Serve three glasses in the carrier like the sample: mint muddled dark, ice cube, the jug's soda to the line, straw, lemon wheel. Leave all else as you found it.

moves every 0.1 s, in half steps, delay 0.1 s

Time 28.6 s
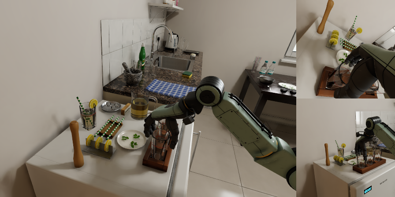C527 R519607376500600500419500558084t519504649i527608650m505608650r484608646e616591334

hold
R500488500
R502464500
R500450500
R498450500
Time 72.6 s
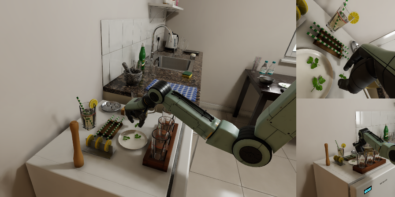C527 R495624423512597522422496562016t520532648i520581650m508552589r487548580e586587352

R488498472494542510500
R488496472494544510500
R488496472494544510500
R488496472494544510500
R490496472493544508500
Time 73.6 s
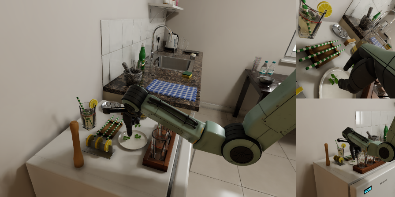C527 R489623407504600503495497600016t520532648i520581650m508552589r487548580e574584349

R491496479495532507500
R495498487497518503500
R499498496498506500500
hold
hold
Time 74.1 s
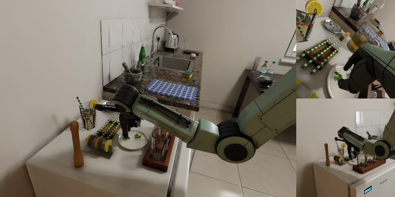C527 R487622403500600500515500599016t520532648i520581650m508552589r487548580e568581349

R492514502500494500500
R487526505500490500500
R491524504
R495516503500496500500
R498514500
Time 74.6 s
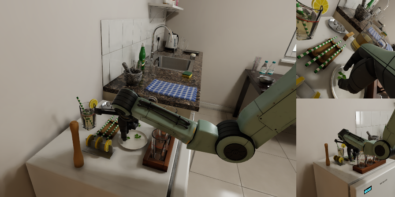C527 R485627403501600500510500600016t520532648i520581650m508552589r487548580e568581349

R500512500
hold
hold
hold
Rt500502500i501497500
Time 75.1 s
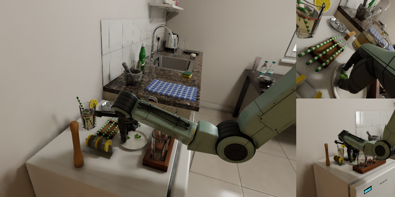C527 R485628404500600500509500600016t520532648i520581650m508552589r487548580e568581349

Rt500504500i501495500
hold
Rt500503500i500495500
Rt500503500i500496500
Rt500503500i499500500
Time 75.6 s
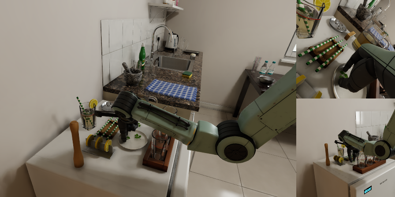C527 R485628404500600500509500600010t520535648i521576650m508552589r487548580e568582349

Rt500501499i500498499m500500499r500500499
Rt500501499i500497499m500500497r500500497
Rt500502499i501495499m500500496
Rr500500497
Rt500503500i500498500m500500497r500501497
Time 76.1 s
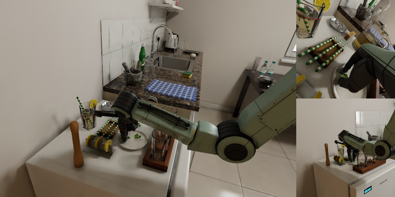C527 R485628404500600500509500600007t520536648i521573650m508552586r487548577e568582349

Rt500502500
hold
Rt500502500
R503502497500492500500
R507502492500476500500
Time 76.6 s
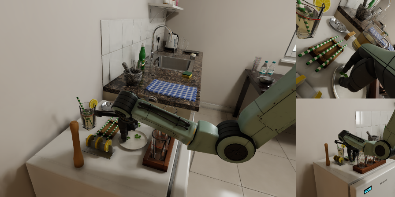C527 R485628403500600500508500600006t520537648i521573650m508552584r487549574e568581349

R510502490500466500500
R512502489500462500500
R512502489500460500500
R512502489500460500500t500502500i501497500
R512502489500460500500
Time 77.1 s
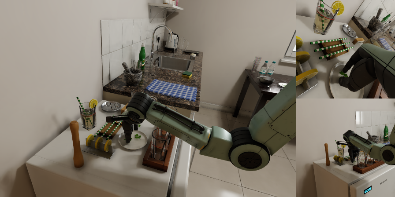C527 R488628401500600501475500597006t520538648i521573650m508552584r487549574e579586347

R514504489498460500500
R514504489498460500500
R512504489500462500500i500499499
R512504489500462500500t500499500r500500501
R512504489500460500500m500500501
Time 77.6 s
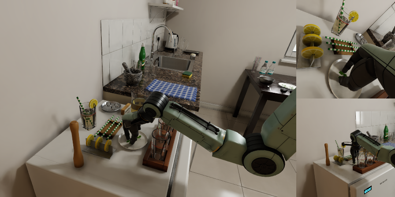C527 R491628398500600500442500581004t520539648i522571650m508552584r487549574e589589345

R512504489500460500500t499500500
R512504489498460500500t500501500i500499500
R512504491498462500500i500498500
R510504492500466500500m500500499r500500499
R509504494500474500500
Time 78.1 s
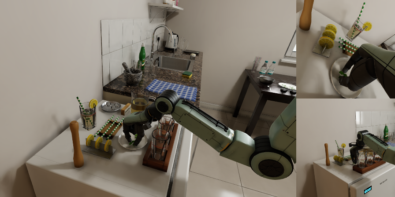C527 R494628395500600500417500555004t520539648i522572650m508552585r487549575e596590344

hold
R502504498i500499500
Rt500499500r500500501
Rm500500501
Rt500498500i500501499r500499502
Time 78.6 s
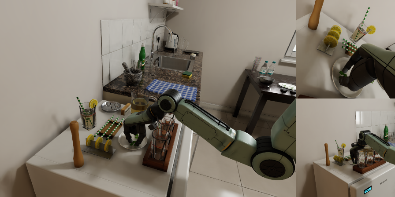C527 R495628395500600500412500548004t519539648i521572650m508552584r487549575e597590344

Rt500496501i499504500m499500503r500499503
Rt500494501i499508500r500499504
Rt500493501i499508501m500500504
Rt500494500i499507500r500500502
Rt500495500m500500502
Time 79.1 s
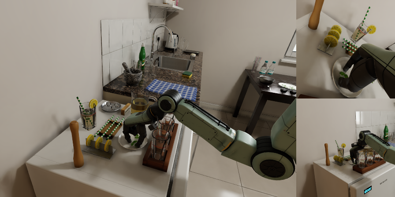C527 R495628395500600500412500548013t519533649i521579650m508552588r487548579e597590344

Rt500498500
Rt501500500
R500498500t500501500
R500494500
R501486504
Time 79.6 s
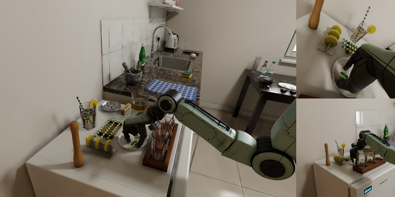C527 R495628395500600500412500548017t519531649i520582650m508552589r487548580e597590344

R502476508500502500500i500499500
R508476525500506500500
R518482555500514500500
R523490567500518500500
R519494559500516500500
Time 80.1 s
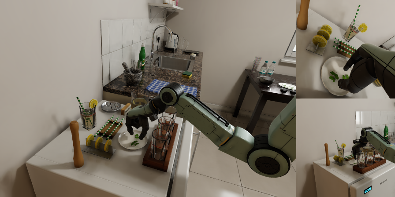C527 R498623403500600500416500555016t519531649i520581650m508552589r487548580e596590346

R511494541500510500500
hold
R500500502
hold
hold
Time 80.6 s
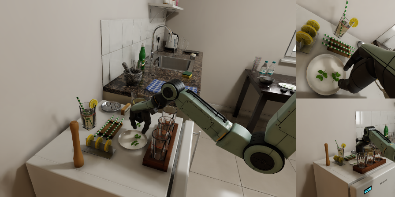C527 R500622410500600500420500559016t519531649i520581650m508552589r487548580e594589348

R499514494500498500500
R495526489500496500500
R497524488
R499516494502498500500
R500514498
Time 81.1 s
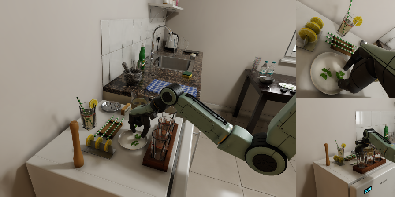C527 R499626408500600500419500558016t519531649i520581650m508552589r487548580e595590347

R500512500
hold
hold
Rt500502500i500499500
Rt500505500i500496500
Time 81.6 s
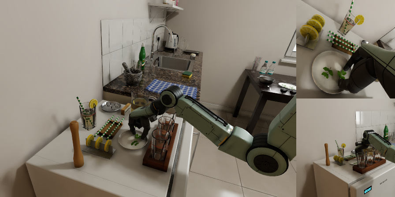C527 R499628408500600501418500558016t519531649i520581650m508552589r487548580e596590347

hold
Rt500505500i500495500
Rt500504500i501495500
Rt500502499i500497499m500500499r500500499
Rm500500497r500500497
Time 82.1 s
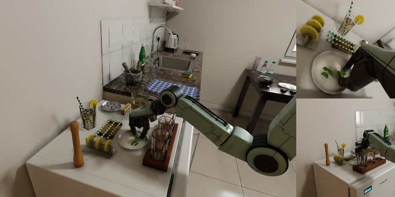C527 R499628408500600501418500558009t519536649i521577651m508552589r487548580e596590347

Rt501505499i501496499m500500496
Rm500500496r500500497
hold
Rm500500498r500501498
hold
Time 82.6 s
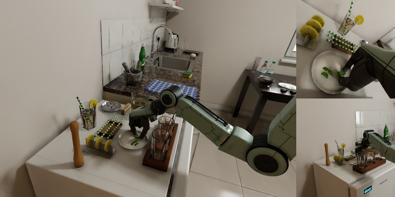C527 R499628408500600501418500558007t520537649i521575650m508553585r487548576e596590347

R498502500
R487502499
R474502495
R468502495500498500500
R472502496
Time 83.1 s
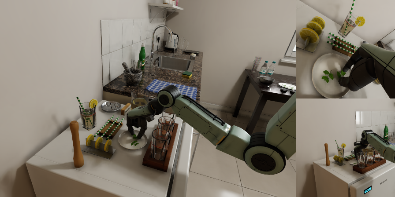C527 R496628408500600501418500557007t519537649i521575650m508553584r487549575e594589348

R483502496
hold
R500502500
hold
Rt501502500i500498500
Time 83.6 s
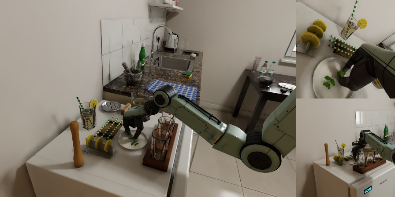C527 R493628407500600501418500557007t519538649i521575650m508553584r487549575e591589349

Rt500501500i500499500
Rt500499500i500501500
hold
Rt500499500i500502500
Rt500498500
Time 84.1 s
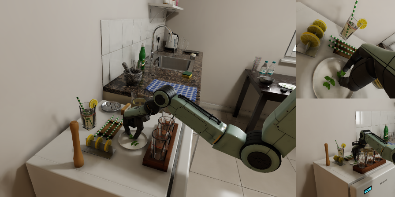C527 R492628407500600501418500557008t519537649i522575650m508553584r487549575e591589349

Rt500496500i499504500
Rt500494500i499505500
Ri499504500
Rt500496500i500502500
R500500500i500501500
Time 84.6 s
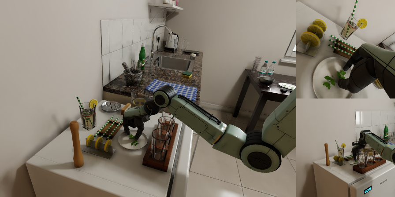C527 R493628407500600501418500557015t519532649i521580650m508553584r487549575e591589349

R500498500
R500494500t501500500
R500488500m500500502r500500501
R500484500t500501500m500500503r500499503
R500478500r500499504
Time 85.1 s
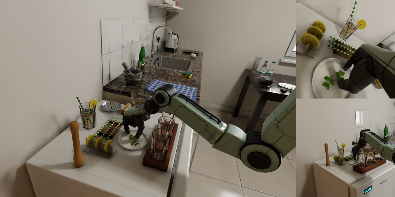C527 R493627407500600501418500557017t520531649i521581650m508553585r487549575e591589349

R500476500i499500500m500500503
R500484500m500500503r500500502
hold
hold
Rm500500501
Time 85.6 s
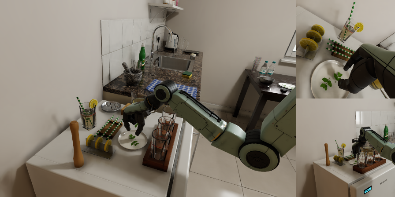C527 R493623407500600501418500557016t519531649i520581650m508552589r487548579e590589349

hold
Rt500496501i500506501
Rt500482503i499520503
Rt500469502i499531501
Rt501465499i500536497
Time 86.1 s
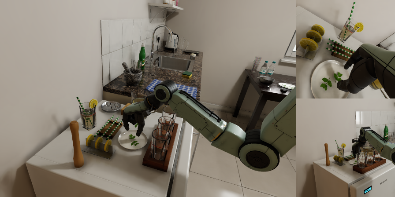C527 R493623407500600501418500557033t519521651i519594653m508552590r487548579e590589349

Rt500471496i500525496
hold
hold
hold
Rt500502501i500498501
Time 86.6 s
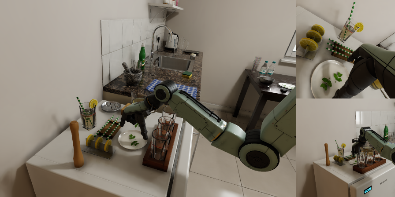C527 R493623407500600501418500557082t519487647i519623649m508552590r487548579e590589349

Rt500506501i500495501
Rt500509501i500491501
Rt500511501i500490500
Rt500509501i500490500
Rt500507500i500490500
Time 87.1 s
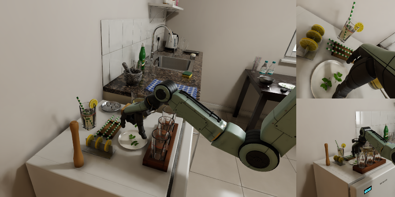C527 R493623407500600501418500557067t519496649i520612650m508552590r487548579e590589349

Rt500504499i500490498
Rt500502498i500489492
Rt500505499i501489486
Rt500508499i502490483
Rt500509496i502491488
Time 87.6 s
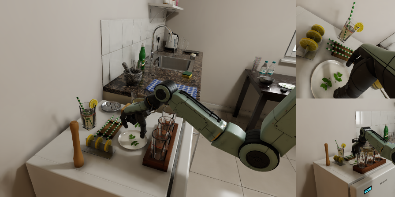C527 R493623407500600501418500557049t520505649i520594639m508552590r487548579e590589349

Rt500510490i501497494
Rt502511483i501497499
Rt502511484i500497500
Rt502510489
Rt499501501i500496499
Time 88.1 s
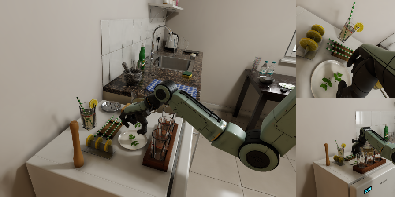C527 R493623407500600501418500557027t522523631i522586631m508552590r487548579e590589349

Rt500505501i502491497m500500497r500500498
Rt500498499i500500499m499500500r500500501
Rt501501497i500502501m500500501r500500501
Rt501500498m500500502
Rt500502499
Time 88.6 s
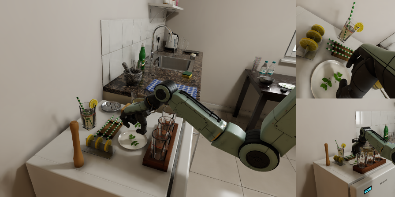C527 R493623407500600501418500557024t522525629i523584630m508552589r487548580e590589349

Rt500502499
hold
Rt500501500
hold
hold
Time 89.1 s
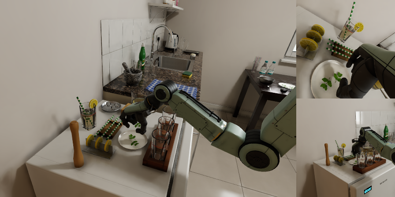C527 R493623407500600501418500557021t522528629i523584631m508552590r487548580e590589349

R500500500498498500500
R498502502496492501500
R498504502494486501500
R498504502494482501500
R500504502494480501500
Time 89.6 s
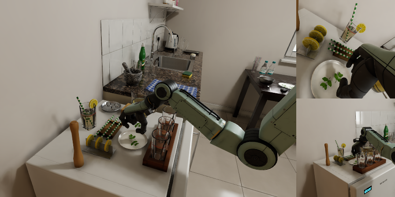C527 R492623407499600497414501550021t522528629i523584631m508552590r487548580e590588350

R500502502492480502500
R498502502493480504500
R499502504493480504500
R499502504492482502500
R498502502494482501500
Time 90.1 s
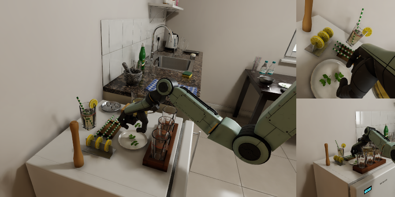C527 R492624408498600491405501533021t522528629i523584631m508552590r487548580e588587354

R500502502494482501500
R500502502492480502500
R498500502492480502500
R499500504492482502500
R498502502492482502500
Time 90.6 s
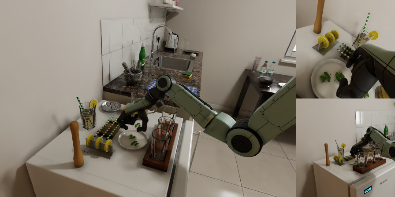C527 R492624408499599484401502515021t522528629i523584631m508552590r487548580e585585360

R498504502494482501500
R498504502495480503500
R498510502492480502500
R499514504492482502500
R498520502494482501500
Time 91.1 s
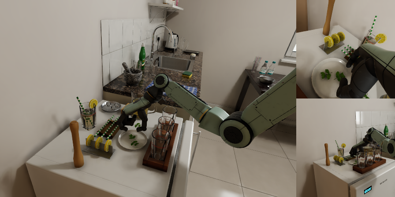C527 R492626409501597478400500496021t522528629i523584631m508552590r487548580e581583366

R498522502494482501500
R500514500
hold
R500500500500500500500
hold
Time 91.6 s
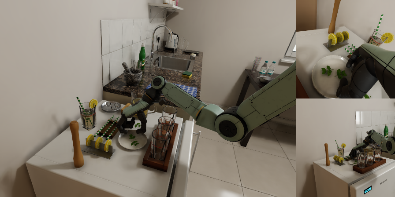C527 R491630409503597474401499486021t522528629i523584631m508552590r487548580e578580370

R500500500
R500500498500498500500
R500506492500486500500
R501512485500476500500
R501514487500478498500
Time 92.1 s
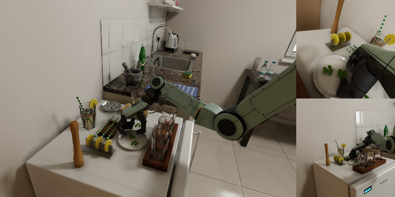C527 R492631408504597475402499479021t522528629i523584631m508552590r487548580e577580371

R500512490500484500500
R501510494500490500500
R502508498
hold
hold
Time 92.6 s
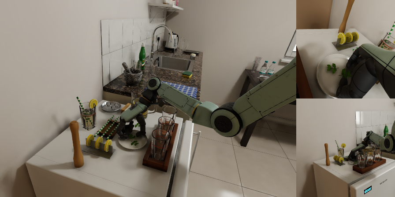C527 R492633406508597475405500469021t523528629i523584631m508552590r487548580e575578373

hold
hold
hold
R500502500t500501500i500498500
R500504500t499504500i500495500
